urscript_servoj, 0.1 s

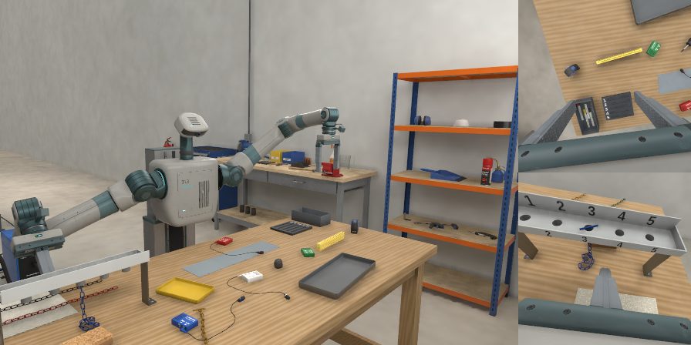R joints 146 121 -114 112 -99 80 -10, 430 -682 113, 70 4 -72, 6 -100 0, 0. L joints -4 122 18 93 124 -100 12, 447 552 343, 0 0 -100, 0 -100 0, 128. Torso joints 627. Base. Camera 1555 -935 600, -72 67 -15, 68 73 1
servoj([2.5534, 2.1201, -1.9906, 1.9587, -1.7250, 1.3970, -0.1747]) # right
rq_move(255) # right
servoj([-0.0726, 2.1368, 0.3156, 1.6207, 2.1567, -1.7376, 0.2134]) # left
rq_move(0) # left
set_torso([0.627])
set_base([0.000, 0.000, 0.0000])

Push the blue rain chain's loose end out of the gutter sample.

servoj([2.6168, 2.2135, -2.1760, 1.8986, -1.7383, 1.1345, -0.3273]) # right
servoj([-0.0734, 2.1365, 0.3154, 1.6214, 2.1557, -1.7363, 0.2137]) # left
set_base([0.000, 0.000, 0.0004])
